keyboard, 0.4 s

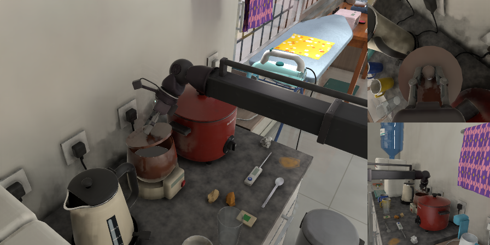R -111 568 748, -54 78 -32, -18 26 95, 25. Camera 779, 0 59 81, 100 0 0

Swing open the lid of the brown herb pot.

> a17 r17 w13 k14 e6 l1 x6
